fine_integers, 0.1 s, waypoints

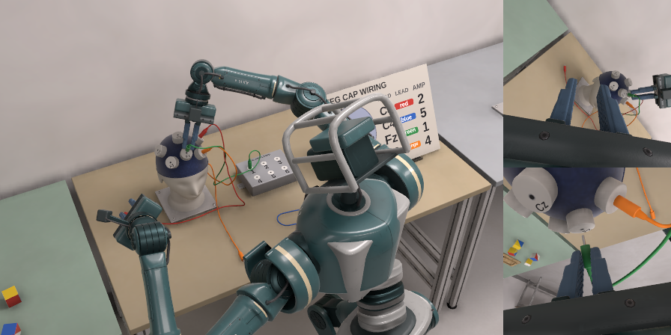R 534 65 1056, -13 46 -88, -68 -68 -26, 11. L 375 375 1133, 86 -31 -42, -1 -82 58, 27. Base. Camera -547 860 2116, 55 -52 -66, -71 -70 -3
53378,6513,105562,-25316,9652,4070,1109,37508,37492,113257,22404,3849,12681,2708,0,0,0

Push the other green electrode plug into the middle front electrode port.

53801,6368,104762,-25247,9592,4005,10,37502,37512,113351,22405,3848,12681,2708,31,-70,2
